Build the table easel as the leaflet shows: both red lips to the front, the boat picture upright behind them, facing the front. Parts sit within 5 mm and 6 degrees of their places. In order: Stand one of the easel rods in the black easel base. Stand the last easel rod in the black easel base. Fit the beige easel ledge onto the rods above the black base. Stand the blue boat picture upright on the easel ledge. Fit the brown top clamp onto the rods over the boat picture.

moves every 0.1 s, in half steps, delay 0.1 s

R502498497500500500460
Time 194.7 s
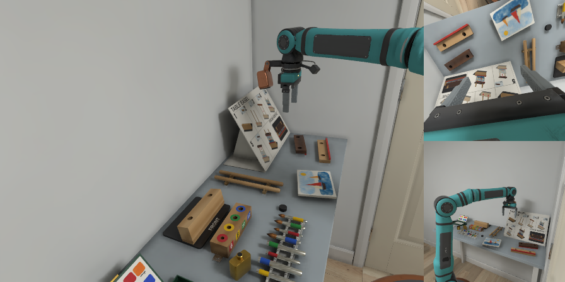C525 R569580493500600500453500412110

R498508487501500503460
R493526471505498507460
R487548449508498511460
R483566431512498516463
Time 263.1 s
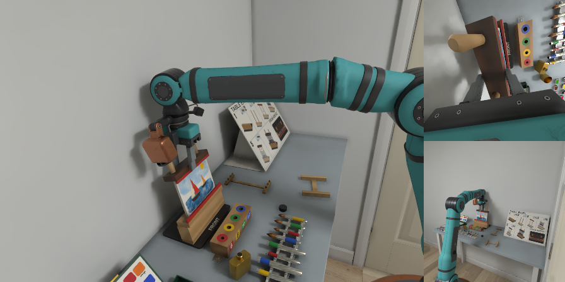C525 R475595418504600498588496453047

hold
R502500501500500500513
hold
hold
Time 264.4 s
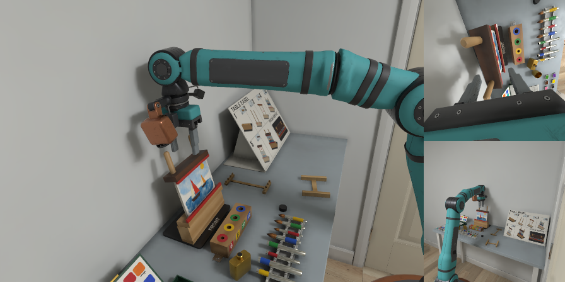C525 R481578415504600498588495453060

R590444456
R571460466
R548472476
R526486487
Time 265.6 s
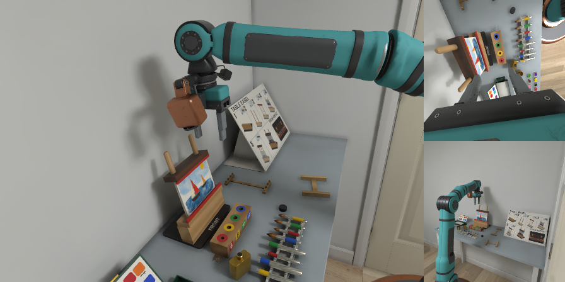C525 R496568407504600498588495453060

hold
hold
hold
hold
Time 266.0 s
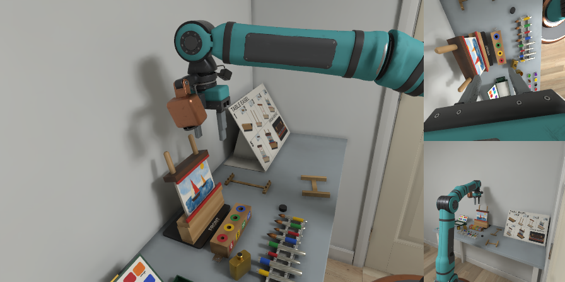C525 R496568407504600498588495453060

done
